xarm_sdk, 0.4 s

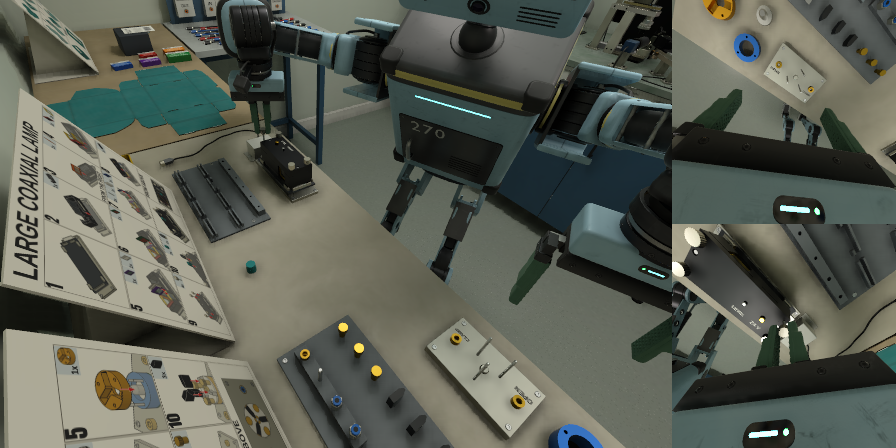R 390 -365 962, -1 0 -100, 60 -80 -1, 13. L 617 273 1049, 0 0 -100, 0 -100 0, 110. Base. Camera 912 133 1349, -63 -34 -70, -52 85 6
right.set_servo_cartesian([390.5, -365.2, 962.2, -179.6, 0.1, 37.0])
right.set_gripper_position(103)
left.set_servo_cartesian([617.4, 273.4, 1048.6, -179.7, -0.1, 0.1])
left.set_gripper_position(850)
base.move(0.0, 0.0, 0.0)

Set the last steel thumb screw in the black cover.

right.set_servo_cartesian([390.4, -365.2, 947.1, -180.0, 0.4, 37.0])
right.set_gripper_position(3)
left.set_servo_cartesian([617.4, 273.4, 1048.7, -179.7, -0.1, 0.1])
base.move(-0.1, -0.1, 0.0)
